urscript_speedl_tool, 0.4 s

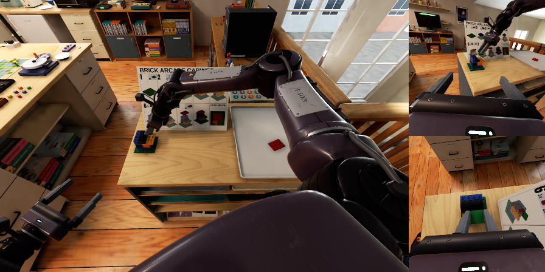R -243 517 452, -58 82 0, 1 0 100, 31. L -377 487 172, 36 19 91, 93 0 -37, 110. Base. Head -31 51. Camera 616, 0 78 63, 100 0 0

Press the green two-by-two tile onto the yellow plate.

speedl(in_tool([-0.005, 0.003, -0.003, 0.00, 0.00, 0.00]), a=5) # right
rq_move(255) # right
speedl(in_tool([0.000, 0.000, 0.000, 0.00, 0.00, 0.00]), a=5) # left
rq_move(0) # left
set_base([0.000, 0.000, 0.000])
set_head([0.00, 0.00])
